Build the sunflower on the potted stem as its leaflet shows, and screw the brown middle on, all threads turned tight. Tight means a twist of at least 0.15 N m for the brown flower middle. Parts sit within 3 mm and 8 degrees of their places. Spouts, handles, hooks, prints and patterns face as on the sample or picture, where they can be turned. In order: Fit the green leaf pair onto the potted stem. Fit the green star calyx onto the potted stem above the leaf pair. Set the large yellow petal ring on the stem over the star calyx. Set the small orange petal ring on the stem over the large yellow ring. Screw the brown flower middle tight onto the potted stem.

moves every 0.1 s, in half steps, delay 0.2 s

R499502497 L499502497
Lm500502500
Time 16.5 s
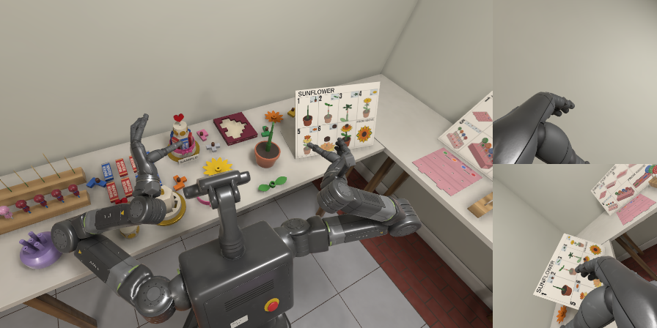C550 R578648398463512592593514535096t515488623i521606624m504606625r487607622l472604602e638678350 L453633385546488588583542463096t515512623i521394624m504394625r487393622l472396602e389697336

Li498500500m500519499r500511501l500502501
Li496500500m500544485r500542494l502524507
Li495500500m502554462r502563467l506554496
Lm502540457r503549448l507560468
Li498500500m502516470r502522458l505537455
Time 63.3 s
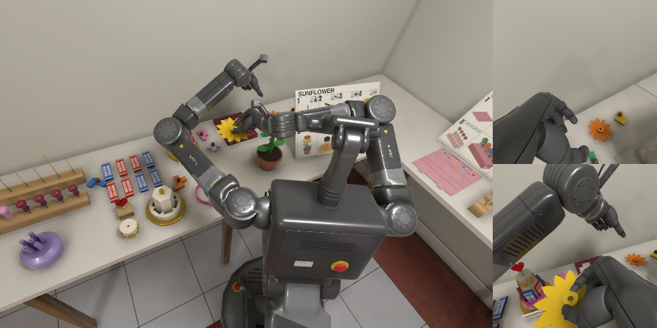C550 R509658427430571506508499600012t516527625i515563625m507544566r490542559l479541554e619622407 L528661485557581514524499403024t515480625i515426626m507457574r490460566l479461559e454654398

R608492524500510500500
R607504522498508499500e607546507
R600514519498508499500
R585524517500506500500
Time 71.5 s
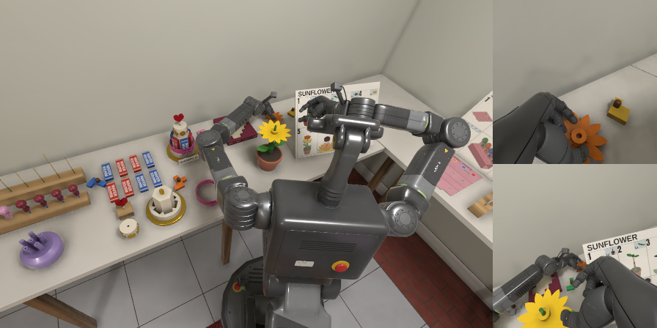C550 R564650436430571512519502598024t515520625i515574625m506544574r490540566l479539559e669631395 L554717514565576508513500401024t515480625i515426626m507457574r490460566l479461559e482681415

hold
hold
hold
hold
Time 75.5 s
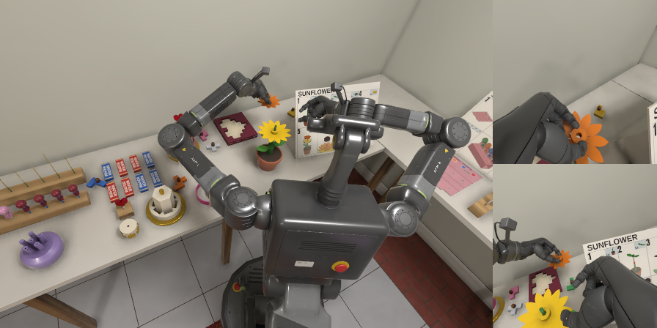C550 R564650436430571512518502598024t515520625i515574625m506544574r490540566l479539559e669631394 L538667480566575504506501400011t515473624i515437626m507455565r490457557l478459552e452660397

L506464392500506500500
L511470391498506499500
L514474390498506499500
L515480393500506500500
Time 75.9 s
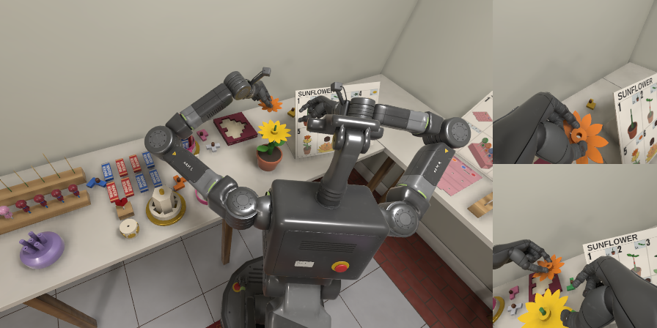C550 R564650436430571512518502598024t515520625i515574625m506544574r490540566l479539559e669631395 L539658457566575502502501400011t515473624i516438626m507455564r490457557l478458552e446657389

L514492402500506500500
L510506426498506499500e494500491
L505520458
L501524484t501492498i500508498
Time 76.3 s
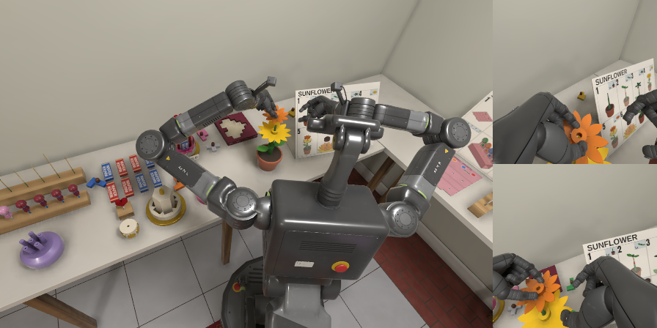C550 R564650436430571512519502598024t515520625i515574625m506544574r490540566l479539559e669631395 L541656439565576501500501400011t515473624i516438626m507455564r490457557l478458552e442655384

Lt501495499i500505499m499501501r500500501
L498506496m499501503r500501502l501501501
Lt501494499l501501502
Lm500500503r500501502
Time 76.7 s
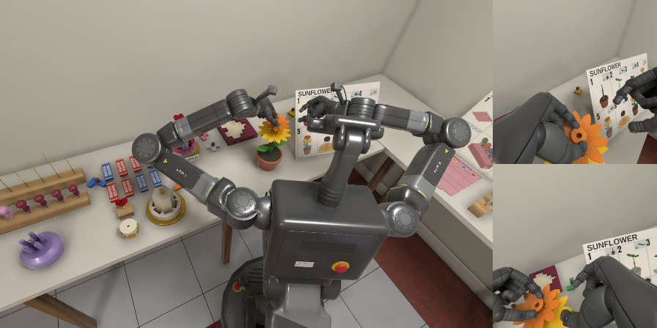C550 R564650436430571512519502598024t515520625i515574625m506544574r490540566l479539559e669631395 L542659437566575499498500400012t516473624i515437626m506456564r490457558l478459552e441656382

hold
hold
L497500498499498502500
L497500498496492502500
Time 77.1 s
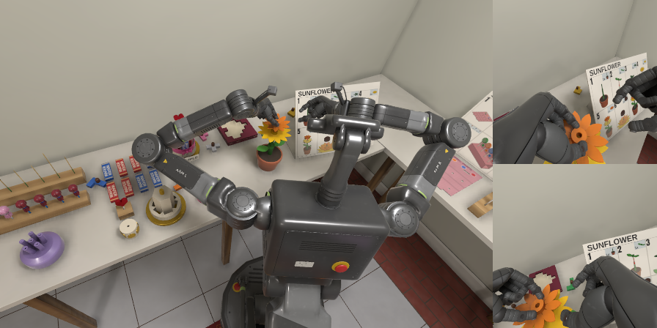C550 R564650436430571512519502598024t515520625i515574625m506544574r490540566l479539559e669631394 L542659436566575499498500400011t516473624i515437626m506456567r490459560l479460554e441656382

L498500499496490500500
L499502497
L498506496
L498510496500500500500
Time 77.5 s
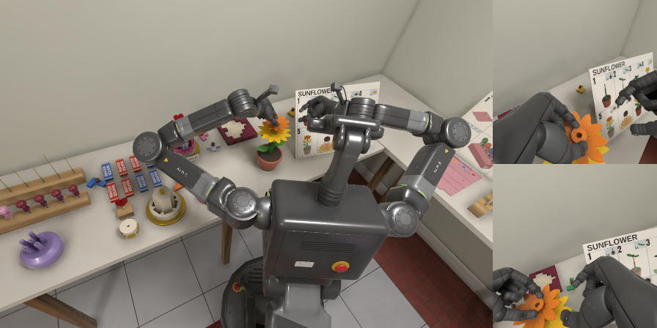C550 R564650436430571512519502598024t515520625i515574625m506544574r490540566l479539559e669631394 L542659437565576500503498400011t516473624i515437626m506456568r490459560l479460554e442655383

L498512496
L498512496
L498512496
L498512496
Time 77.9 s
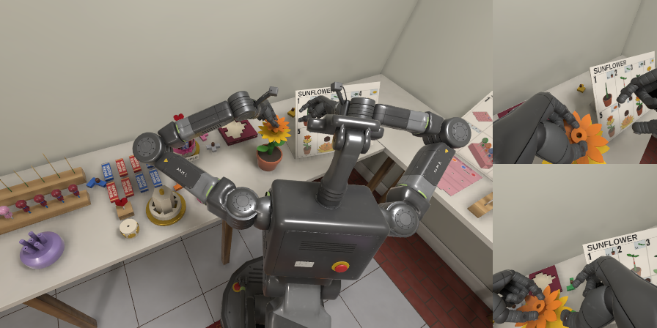C550 R564650436430571512519502598024t515520625i515574625m506544574r490540566l479539559e669631394 L542661437565576500503498400011t516473624i515437626m506456568r490459560l479460554e442656383

L498510496
L499510497
L499512497
L498514496
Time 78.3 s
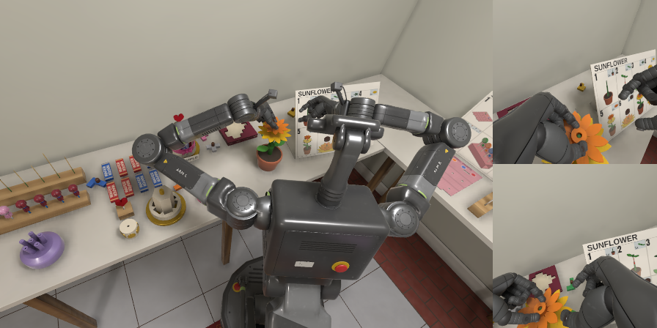C550 R564650436430571512519502598024t515520625i515574625m506544574r490540566l479539559e669631394 L542663437565576500503498400011t516473624i515437626m506456568r490459560l479460554e441657382

L498512496
L498512496
L499510497
hold
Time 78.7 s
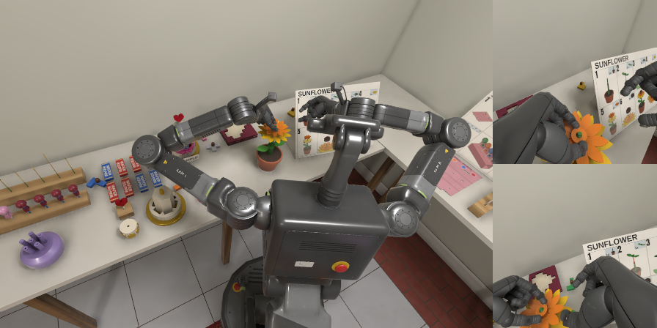C550 R564650436430571512519502598024t515520625i515574625m506544574r490540566l479539559e669631394 L542666436565576500503498400011t516473624i515437626m506456568r490459560l479460554e441658382

hold
L498500496
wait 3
L498500496
Lt500495499i501507498l500500501
hold
hold
L498498496t500497499i500503499
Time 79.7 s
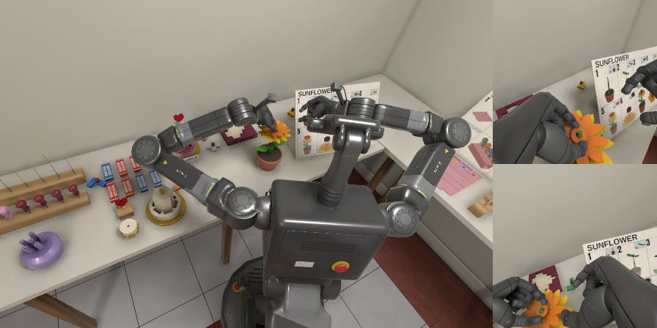C550 R564650436430571512519502598024t515520625i515574625m506544574r490540566l479539559e669631394 L542667436565576500503498400011t516473625i515437626m506456568r490459560l478460555e441658382

Lt500499500i500499500l500500499
L498496496t500501500i500499500
L498494496t500501500i500498500
Lt500502500i499498500
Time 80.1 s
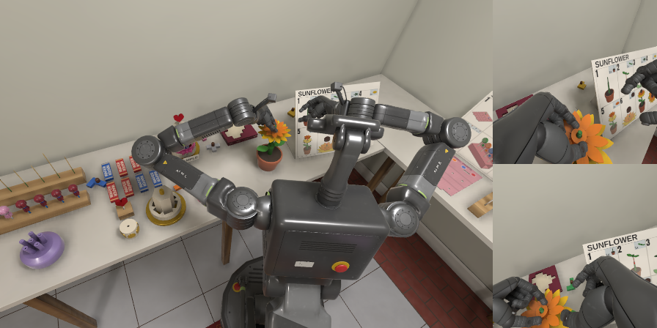C550 R564650436430571512519502598024t515520625i515574625m506544574r490540566l479539559e669631394 L542666436565576500503498400013t515474625i515436626m506456568r490459560l478460554e441658382

Lt500503500i499496500r500500501l501500501
Lt500505500i500492500m500500502r500500502l501501502
Lt500503500i500494500r500501504l501502503
Lt500501500m500499503
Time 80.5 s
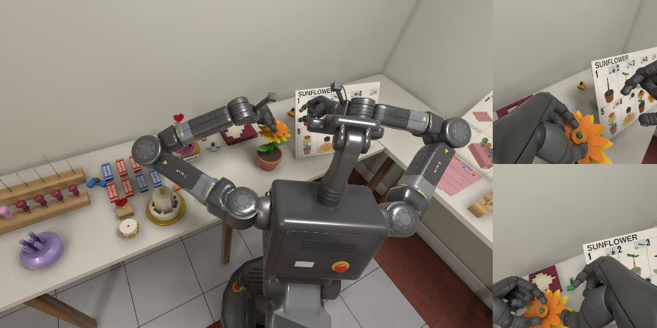C550 R564650436430571512519502598024t515520625i515574625m506544574r490540566l479539559e669631394 L542666436565576500503498400017t515477625i515433626m506456568r490459561l478460555e441658382

L498498496i500499500m500500502r500501503l500500502
L491490496t500501500i500498500m500500502r500500502l500500502
L483480496m500500502
L472466496m500500502r500500501
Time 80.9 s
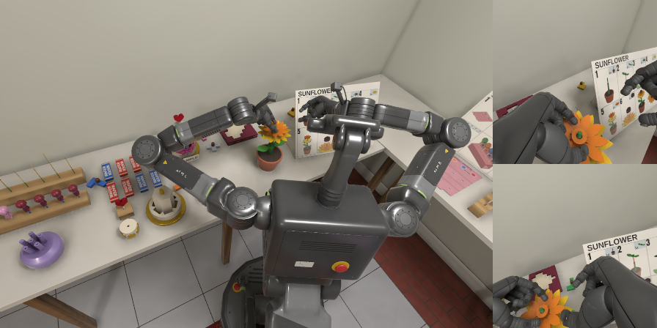C550 R564650436430571512519502598024t515520625i515574625m506544574r490540566l479539559e669631394 L542665436565576500503498400022t515479625i515428626m506456571r490460565l479461558e441658382

L467460495t500501500m500500502
L471464498
L481476497
L488488497
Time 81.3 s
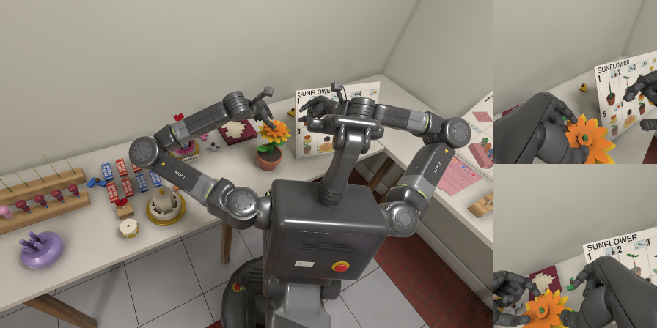C550 R564650436430571512519502598024t515520625i515574625m506544574r490540566l479539559e669631394 L537659436565576500503498400024t515480625i515426626m506456573r490460566l479461559e439656379

L495496497
hold
hold
hold
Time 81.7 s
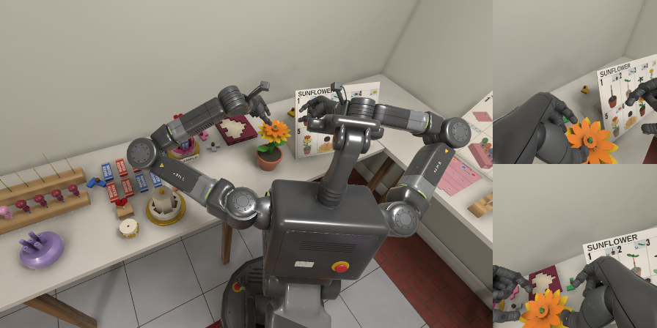C550 R564650436430571512519502598024t515520625i515574625m506544574r490540566l479539559e669631394 L535657436565576500503498400024t515480625i515426626m506456574r490460566l479461559e439656378

R496494495 L498494496
R497480493e495514516 L497482493e515498521
R497464491503500499500e492508516 L498464492e516490523
R497450491e491498511 L498452492503500499500e520478520
R495446492e489494510 L499444494e524478525
